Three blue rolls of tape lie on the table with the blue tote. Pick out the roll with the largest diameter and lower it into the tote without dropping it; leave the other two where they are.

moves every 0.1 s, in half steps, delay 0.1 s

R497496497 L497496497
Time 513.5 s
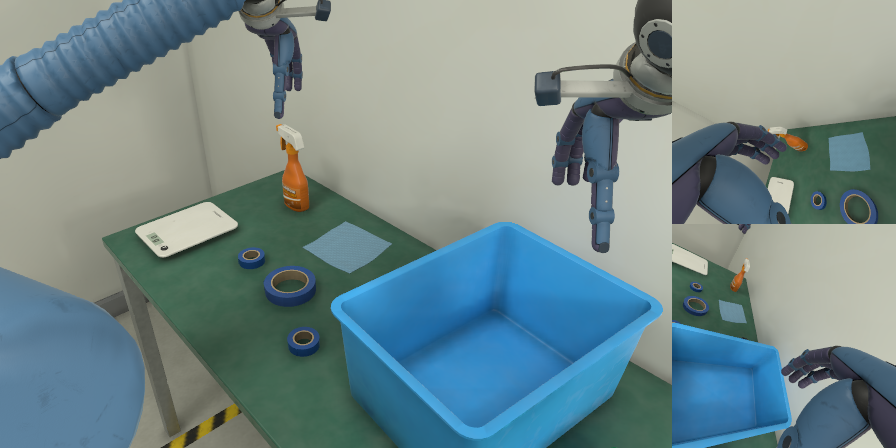C532 R560576374500600500511500599116t515473639i523611642m506611642r489611637e621568255 L475579474500600500489500401116t515527639i523389642m506389642r490388637e364575413

Lt500501499i500498499
Lt500507496i500491495m500495497r500498499
Lt500514491i500487491m500489493r500490495
Lt500518488i500485489m500486490r500487491
Lt500515487i500485488m500485488r500485489
Li500489492r500485488
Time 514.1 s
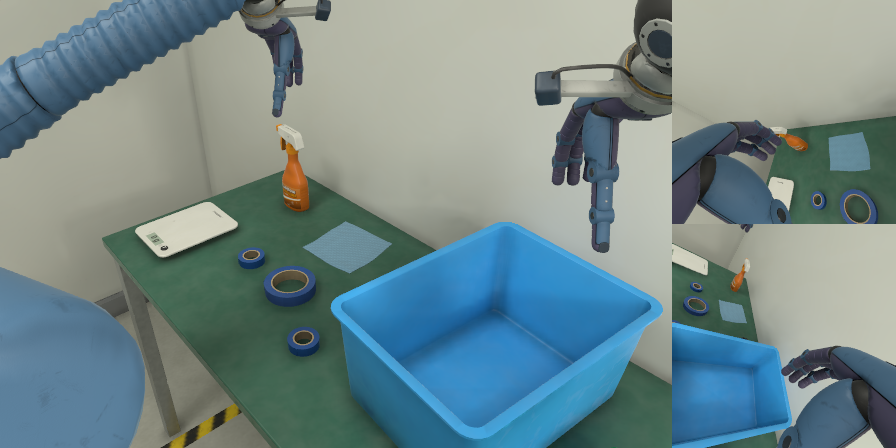C532 R560576374500600500511500599116t515473639i523611642m506611642r489611637e621568255 L475579474500600500489500401116t515541630i523376634m506379635r489380633e364575413

Lm500491493
Lr500494495
Li500499499
L497502500
L502518507500502500500e502508501
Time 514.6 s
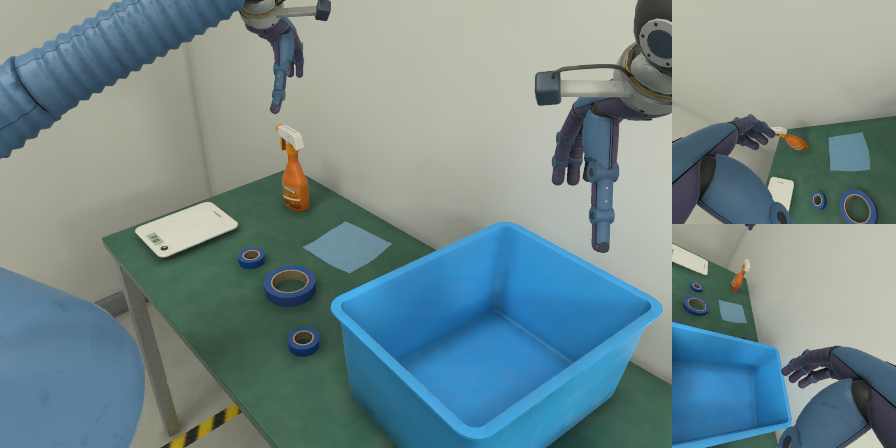C532 R560576374500600500511500599116t515473639i523611642m506611642r489611637e621568255 L475579474500600500489500401116t515548623i523365625m506366625r489365620e364575413

L507548519503506500500e497512503
L511582530504512501500e495520506
L511616542504516501500e491528508
L509646545504518501500e485536508
L502672544502522501500e482540508
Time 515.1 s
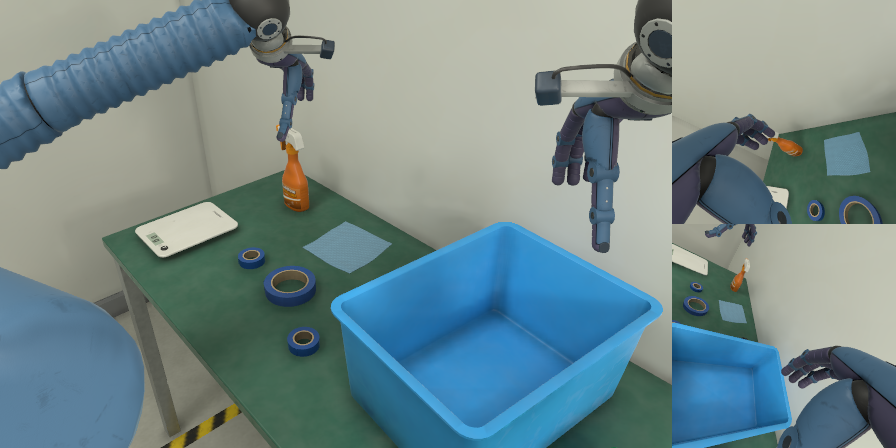C532 R560576374500600500511500599116t515473639i523611642m506611642r489611637e621568255 L478596481499600502482502402116t515548623i523365625m506365625r489364620e361579414

L494688540500524500500e478542507
L484692534501524498500e473542506
L474690520500522497500e475538505
L467680508497520497500e478540504
L465654501497518497500e477534502
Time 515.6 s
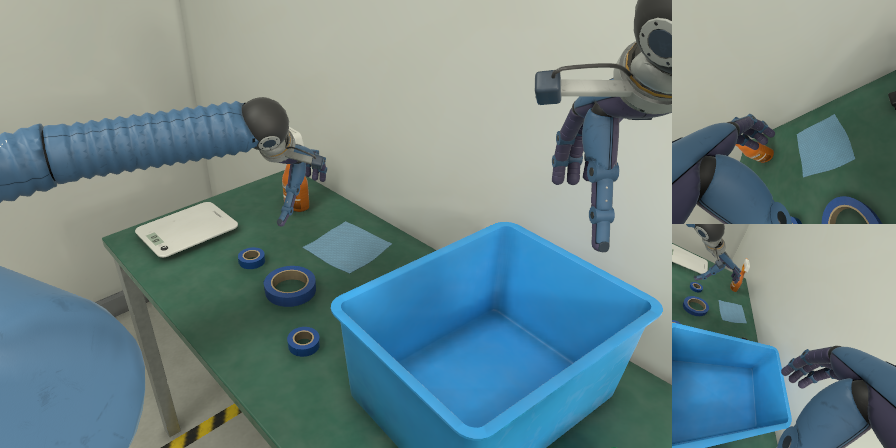C532 R560576374500600500511500599116t515473639i523611642m506611642r489611637e621568255 L476646491498600503462502408116t515548623i523365625m506365625r489364620e354588415

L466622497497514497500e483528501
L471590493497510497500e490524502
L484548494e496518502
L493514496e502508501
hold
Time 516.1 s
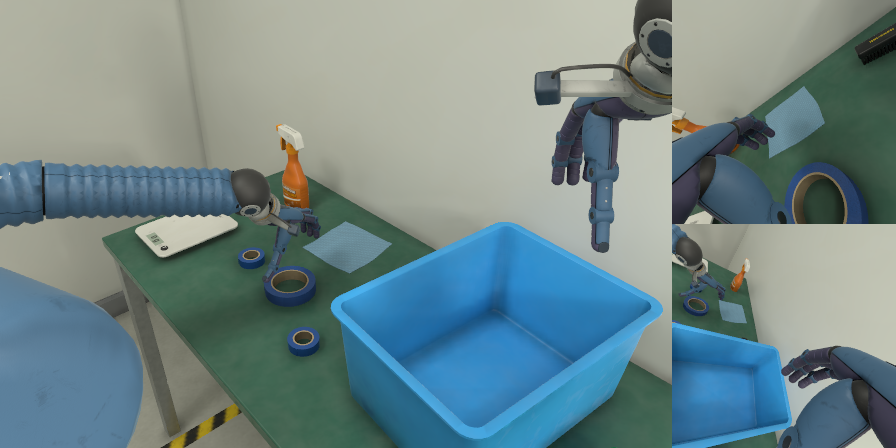C532 R560576374500600500511500599116t515473639i523611642m506611642r489611637e621568255 L469675490499600500451500413116t515548623i523365625m506365625r489364620e349594415

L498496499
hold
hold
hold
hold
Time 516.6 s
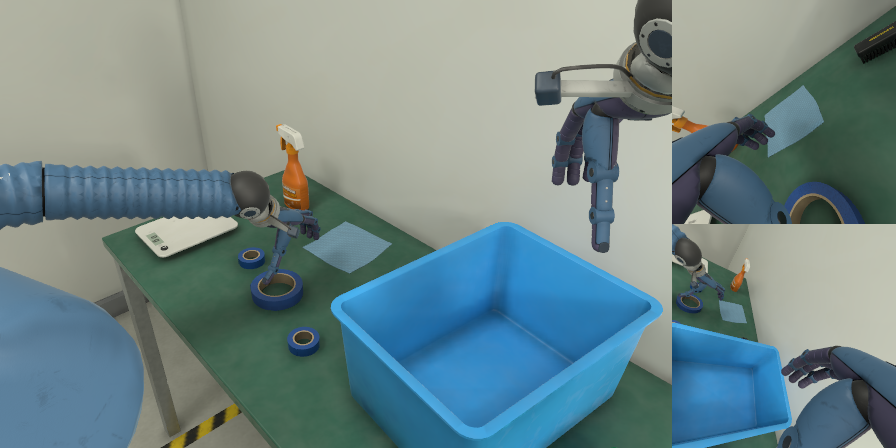C532 R560576374500600500511500599116t515473639i523611642m506611642r489611637e621568255 L469676490500600500452500413116t515548623i523365625m506365625r489364620e349594415

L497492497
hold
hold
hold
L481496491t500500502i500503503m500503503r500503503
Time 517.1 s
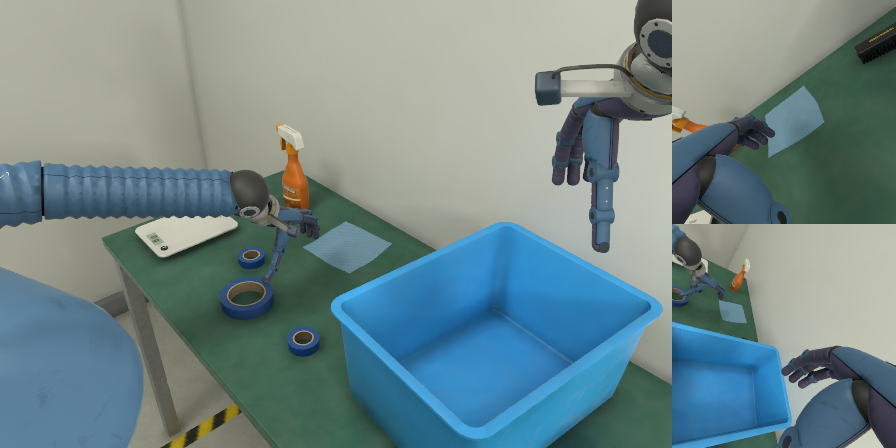C532 R560576374500600500511500599116t515473639i523611642m506611642r489611637e621568255 L469676490500600500452500413116t515548623i523365625m506365625r489364620e349593415

L463496484t500496505i500507506m500506506r500507506
L444496475t500493508i500510508m500509508r500510508e451498486
L434496469498502499500t500492507i500508506m500507506r500507506e444494483
L430496468t500495503i500504501m500502500r500505504
L434496472500502500500t500499501i500500501m500501501r500500501
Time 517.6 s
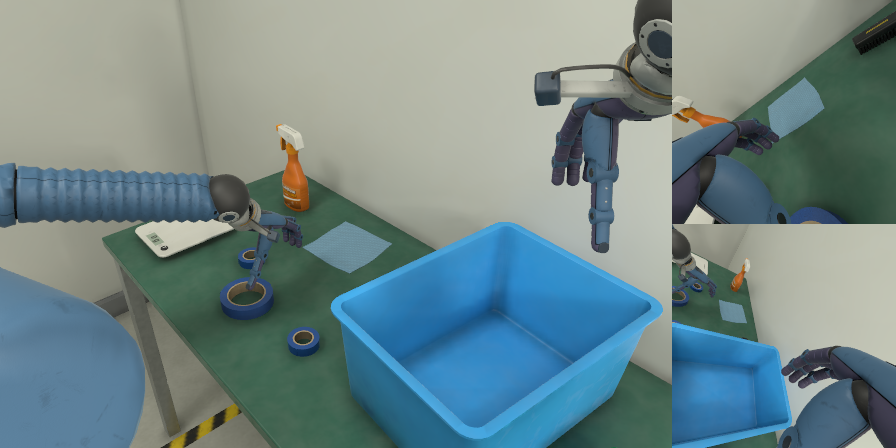C532 R560576374500600500511500599116t515473639i523611642m506611642r489611637e621569255 L458676486500600500451500413116t515542631i523374633m506374633r490374628e338592412

L446496477500502500500t500498502i500502503m500503503r500503502
L459496483t500492504i500505502m500503501
L478496489t500501500i500502501m500501501r500502501
Lt500501499i500502501m500501500
Lt500494503i500506503m500504502
